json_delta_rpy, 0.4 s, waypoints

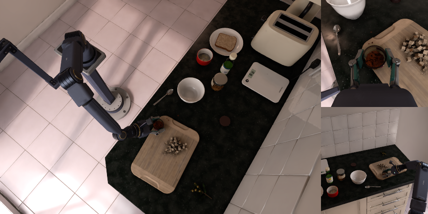R 665 -72 47, 41 71 -57, 86 -50 0, 56. Camera 821 -250 1029, -20 25 -95, 81 58 -2

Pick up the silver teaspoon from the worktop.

{"arm": {"position": {"x": 1.3, "y": 3.3, "z": 8.2}, "grip": 0.46}}
